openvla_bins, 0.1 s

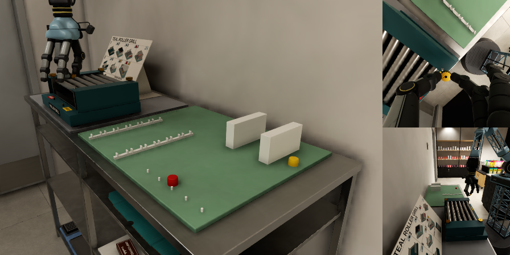R -413 -194 1019, 1 94 35, -25 34 -91, 19, tips 0 -23 176, 30 98 175, 0 19 178, -30 98 175. Base. Camera 384, 0 -93 -36

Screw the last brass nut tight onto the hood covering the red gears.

125 132 132 128 125 127 7 128 128 128 128 128 128 128 128 128 128 128 128 128 128 128
